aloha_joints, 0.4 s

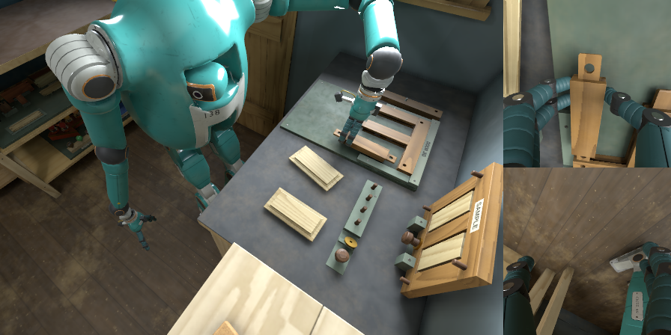R joints -9 7 41 29 -105 30 -72, -34 -403 357, 23 4 -97, -78 61 -16, 126, tips 0 -75 146, 12 74 147, -12 74 147. L joints 74 73 -66 111 88 -77 -26, 442 248 896, 3 -9 -100, -17 98 -10, 33, tips 0 26 145, 12 -24 146, -12 -25 146. Torso joints 470. Base. Camera 577 -313 1461, -40 39 -83, 71 70 -1
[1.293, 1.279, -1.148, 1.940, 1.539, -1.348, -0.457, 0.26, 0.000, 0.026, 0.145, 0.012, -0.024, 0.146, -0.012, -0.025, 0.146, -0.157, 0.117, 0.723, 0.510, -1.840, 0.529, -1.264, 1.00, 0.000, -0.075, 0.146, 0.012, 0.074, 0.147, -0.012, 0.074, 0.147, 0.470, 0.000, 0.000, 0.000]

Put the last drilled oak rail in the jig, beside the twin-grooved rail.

[1.281, 1.282, -1.146, 1.946, 1.530, -1.328, -0.453, 0.15, 0.000, -0.002, 0.133, 0.012, -0.001, 0.138, -0.012, -0.002, 0.138, -0.157, 0.116, 0.724, 0.510, -1.839, 0.529, -1.265, 1.00, 0.000, -0.075, 0.146, 0.012, 0.074, 0.147, -0.012, 0.074, 0.147, 0.470, 0.000, 0.000, 0.000]
